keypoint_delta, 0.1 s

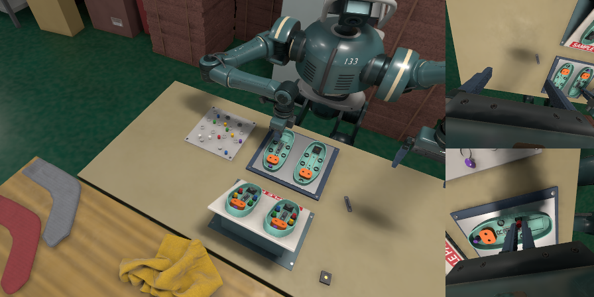R 198 843 747, 0 100 1, 49 -1 87, 10. L 487 627 433, 0 100 1, -86 -1 52, 110. Base. Camera 897, -1 77 63, 100 1 0

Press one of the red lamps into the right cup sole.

R500503500504500509495501492 L500500500 B500500500
